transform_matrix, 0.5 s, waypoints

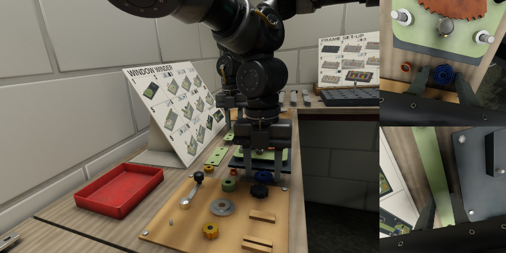R 552 -108 889, -1 0 -100, -98 -20 1, 29. L 375 130 873, 0 0 -100, -98 -21 0, 49. Base. Camera 236 549 1126, 59 -75 -29, -80 -59 -11
right matrix: 0.198 -0.980 -0.009 0.552 -0.980 -0.198 0.000 -0.108 -0.002 0.009 -1.000 0.889; gripper: 0.029
left matrix: 0.206 -0.979 -0.002 0.375 -0.979 -0.206 0.000 0.130 -0.001 0.002 -1.000 0.873; gripper: 0.049
base: 0.000 0.000 0.000

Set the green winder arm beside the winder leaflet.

right matrix: 0.198 -0.980 -0.002 0.558 -0.980 -0.198 -0.002 -0.110 0.002 0.002 -1.000 0.872; gripper: 0.000
left matrix: 0.205 -0.979 -0.002 0.375 -0.979 -0.205 0.000 0.130 -0.001 0.002 -1.000 0.873
